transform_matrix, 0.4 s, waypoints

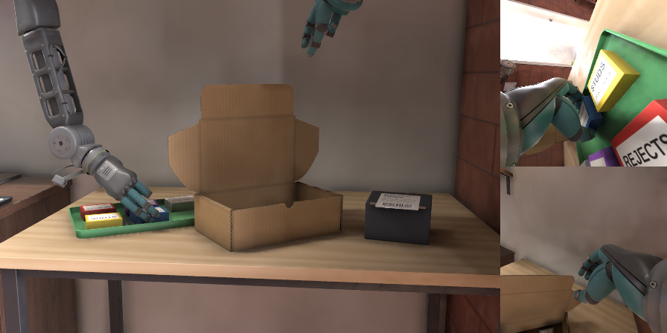R 306 0 1150, 5 45 -89, 78 54 31, 30, tips 15 24 124, 24 69 125, 6 69 125, -10 40 66. L 138 293 806, 64 -32 -70, 45 89 0, 49, tips 15 -15 124, 24 -78 125, 7 -79 125, -10 -42 57. Base. Camera -621 -518 1095, 80 57 -17, 58 -81 0
right matrix: -0.619 0.784 0.054 0.306 0.717 0.535 0.446 0.000 0.321 0.315 -0.893 1.150; gripper: 0.030; thumb: 0.015 0.024 0.124; index: 0.024 0.069 0.125; middle: 0.006 0.069 0.125; ring: -0.010 0.040 0.066
left matrix: -0.627 0.449 0.636 0.138 0.313 0.893 -0.322 0.293 -0.713 -0.003 -0.701 0.806; gripper: 0.049; thumb: 0.015 -0.015 0.124; index: 0.024 -0.078 0.125; middle: 0.007 -0.079 0.125; ring: -0.010 -0.042 0.057
base: 0.000 0.000 0.000

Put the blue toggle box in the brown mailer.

right matrix: -0.619 0.784 0.054 0.306 0.717 0.535 0.447 0.000 0.321 0.315 -0.893 1.150; middle: 0.006 0.068 0.125; ring: -0.010 0.041 0.066
left matrix: -0.632 0.438 0.639 0.129 0.306 0.899 -0.314 0.289 -0.712 -0.003 -0.702 0.886; gripper: 0.034; thumb: 0.017 -0.036 0.121; index: 0.023 -0.067 0.124; middle: 0.006 -0.068 0.122; ring: -0.010 -0.043 0.056
